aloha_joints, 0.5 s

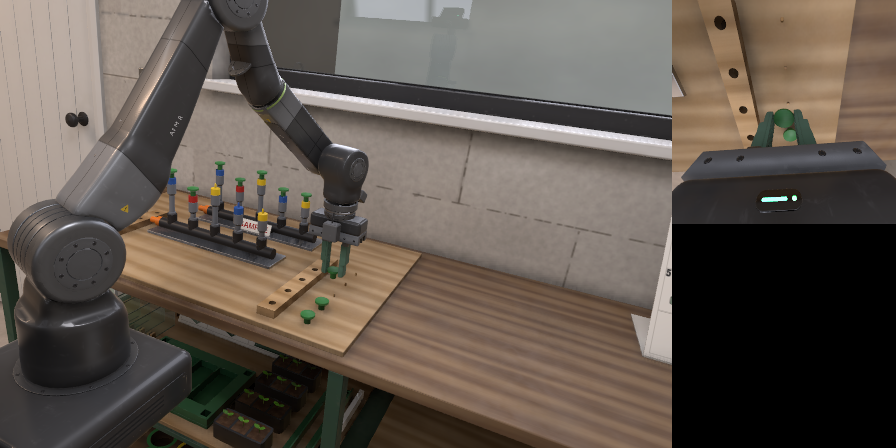R joints 19 41 89 0 50 -19, 501 -222 77, 0 0 -100, 0 -100 0, 27. Torso joints 478. Base. Camera -348 -562 508, 87 36 -34, 41 -91 10
[0.334, 0.722, 1.555, 0.003, 0.865, -0.331, 0.25, 0.478, 0.000, 0.000, 0.000]

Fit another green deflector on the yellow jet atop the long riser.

[0.168, 0.557, 1.525, 0.004, 1.062, -0.165, 0.21, 0.477, 0.000, 0.000, 0.000]
